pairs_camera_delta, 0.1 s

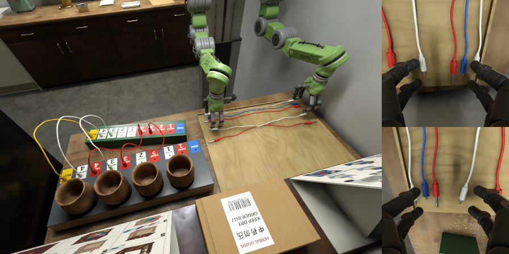R 106 -43 868, 1 58 81, 19 80 -57, 82, tips 19 -46 147, 18 52 147, -18 46 146, -18 -47 147. L 560 -122 914, 2 58 81, -19 -80 57, 78, tips 18 46 146, 18 -48 147, -18 -47 147, -18 46 147. Base. Camera 1544, -4 -66 -75

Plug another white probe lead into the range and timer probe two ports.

R: position x=-10 y=+12 z=-37 rotation rx=-6.3 ry=+1.1 rz=-0.6 grip=-5 thumb thumb_x=+0 thumb_y=+0 thumb_z=+0 index index_x=+0 index_y=-5 index_z=+0 middle middle_x=+0 middle_y=+0 middle_z=+0 ring ring_x=+0 ring_y=-1 ring_z=+0 | L: position x=+10 y=+10 z=-35 rotation rx=-6.2 ry=+1.1 rz=-0.7 grip=-2 thumb thumb_x=+0 thumb_y=+0 thumb_z=+0 index index_x=+0 index_y=+1 index_z=+0 middle middle_x=+0 middle_y=+1 middle_z=+0 ring ring_x=+0 ring_y=+0 ring_z=+0 | base forward=+0 left=+0 turn_left=+0.0
